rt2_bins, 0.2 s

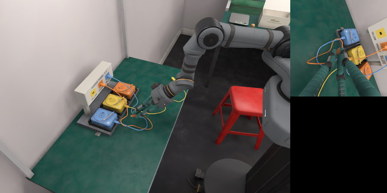R 664 104 89, 65 37 -66, 58 33 75, 15. Camera 373 676 880, 27 -64 -72, -92 -39 -1

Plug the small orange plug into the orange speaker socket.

0 130 89 127 128 129 107 255
